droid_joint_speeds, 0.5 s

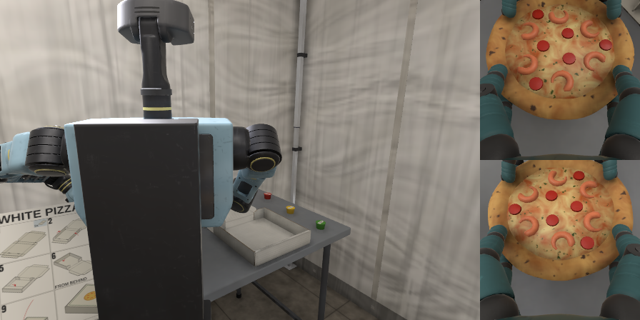R joints 43 0 -61 79 55 -59 65, 453 199 104, 10 70 -71, 99 -13 0, 112, tips 19 -66 131, 19 66 131, -19 69 130, -19 -68 130. L joints 61 66 -79 74 129 -76 -13, 468 312 103, -8 -70 -71, -99 12 -1, 112, tips 19 67 131, 19 -66 131, -19 -67 131, -19 67 131. Torso joints 732. Base. Camera -588 -103 548, 97 -12 -23, -12 -99 1

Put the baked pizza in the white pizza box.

[0.08, 0.00, 0.05, 0.13, 0.00, -0.14, 0.12, 0.01, 0.000, 0.000, 0.000, 0.000, 0.000, 0.000, 0.000, -0.003, 0.003, 0.000, 0.005, 0.003, 0.09, 0.09, 0.05, 0.13, -0.01, -0.08, 0.14, 0.00, 0.001, -0.003, 0.000, 0.000, 0.000, 0.000, 0.000, 0.002, 0.000, 0.000, -0.002, 0.000, 0.000, 0.000, 0.000, 0.000]
